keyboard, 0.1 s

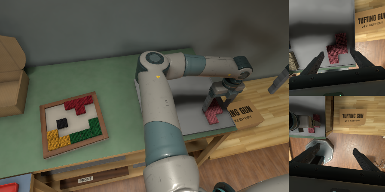R 568 545 448, 0 100 0, 99 0 13, 128. L 370 753 497, -1 100 -1, 97 1 23, 100. Base. Camera 813, 3 81 59, 100 -4 0

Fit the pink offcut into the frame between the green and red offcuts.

-
